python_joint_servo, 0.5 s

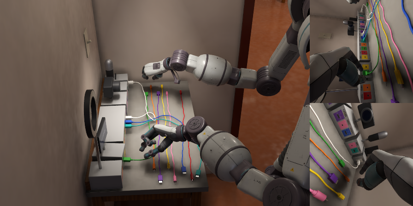R joints 19 13 -3 97 -15 -54 -15, 738 -374 78, 28 -59 -75, 96 25 17, 7, tips 21 39 153, 24 77 155, 9 54 93. L joints 24 46 -51 115 -21 -50 15, 628 209 82, 65 46 -60, -66 74 -16, 7, tips 21 -39 154, 24 -78 155, 9 -54 93. Torso joints 563. Base. Camera 327 1274 1084, 19 -80 -57, -98 -21 -4
right.servo_j([0.338, 0.224, -0.058, 1.687, -0.268, -0.938, -0.256])
right.gripper.move(0.007)
right.move_thumb(0.021, 0.039, 0.153)
right.move_index(0.024, 0.077, 0.155)
right.move_middle(0.009, 0.054, 0.093)
left.servo_j([0.423, 0.806, -0.887, 2.003, -0.372, -0.871, 0.270])
left.gripper.move(0.007)
left.move_thumb(0.021, -0.039, 0.154)
left.move_index(0.024, -0.078, 0.155)
left.move_middle(0.009, -0.054, 0.093)
torso.move(0.563)
base.move(0.000, 0.000, 0.000)

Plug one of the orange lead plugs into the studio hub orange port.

right.servo_j([0.339, 0.224, -0.058, 1.688, -0.268, -0.939, -0.257])
right.move_thumb(0.021, 0.038, 0.153)
right.move_middle(0.009, 0.054, 0.092)
left.servo_j([0.396, 0.621, -0.810, 1.997, -0.443, -1.257, 0.336])
left.move_thumb(0.022, -0.039, 0.154)
left.move_middle(0.009, -0.054, 0.094)
